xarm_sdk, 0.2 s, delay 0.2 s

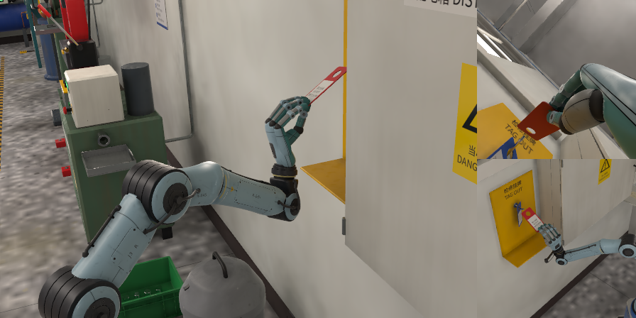R 919 -187 250, 59 -48 65, -23 67 71, 0, tips 19 48 147, 25 62 150, 5 61 149, -14 59 145, -33 60 130. Camera -407 -640 693, 83 40 -39, 41 -91 -6
arm.set_servo_cartesian([919.1, -186.8, 250.3, 47.7, 16.4, 36.3])
arm.set_gripper_position(0)
arm.move_thumb(18.5, 47.7, 147.2)
arm.move_index(25.5, 62.5, 149.6)
arm.move_middle(5.2, 60.9, 148.7)
arm.move_ring(-14.4, 58.7, 144.9)
arm.move_little(-33.2, 59.5, 130.3)

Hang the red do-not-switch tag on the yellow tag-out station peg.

arm.set_servo_cartesian([935.2, -202.2, 278.2, 43.9, 17.6, 36.1])
arm.set_gripper_position(2)
arm.move_thumb(19.7, 68.8, 139.1)
arm.move_index(23.7, 46.7, 142.8)
arm.move_middle(4.7, 56.4, 146.5)
arm.move_ring(-13.9, 56.0, 143.7)
